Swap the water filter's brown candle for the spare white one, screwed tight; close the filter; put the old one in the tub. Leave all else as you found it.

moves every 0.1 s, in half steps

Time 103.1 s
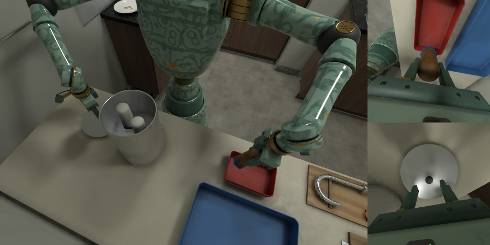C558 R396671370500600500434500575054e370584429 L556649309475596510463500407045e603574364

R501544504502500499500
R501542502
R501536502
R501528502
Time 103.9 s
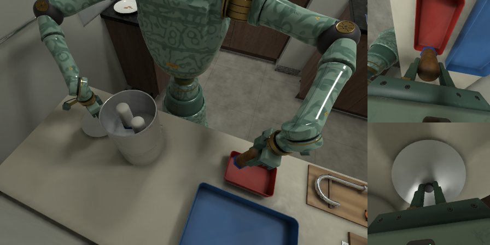C558 R397684371500600500434500575022e372590427 L556649309475596510463500407045e603574364

R500498500
R500496500
R500486500
R500470500
R500450500
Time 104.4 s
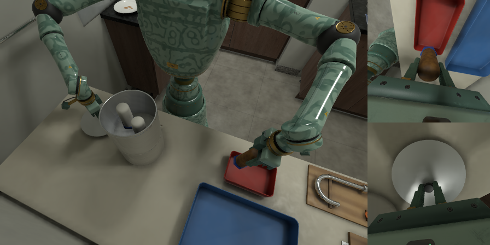C558 R397682371500600500434500575022e372588427 L556649309475596510463500407045e603574364

R500432500
R504408499
R507390496
R512378492
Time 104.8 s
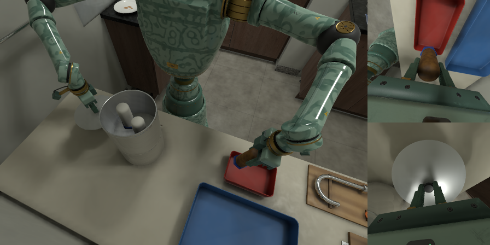C558 R397663370500600500434500575022e369578430 L556649309475596510463500407045e603574364

R516376489
R516376489
R518378491
R521378488
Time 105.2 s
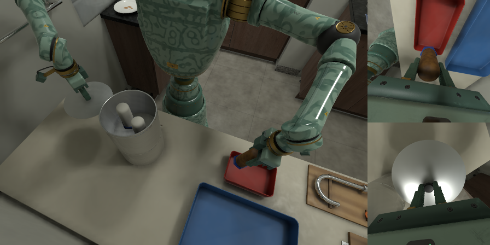C558 R400641369500600500434500575022e370565432 L556649309475596510463500407045e603574364

R526380482501502502500
R542390473
R560404464
R580426452
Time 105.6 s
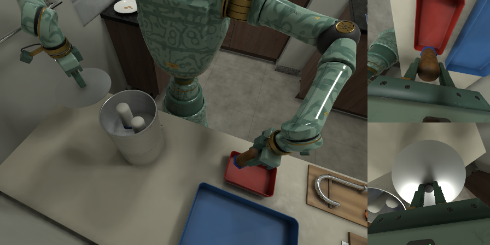C558 R408617364500600500435500576022e376554427 L556649309475596510462500407045e603574364

R592450444
R602472441
R605488440
R605496438
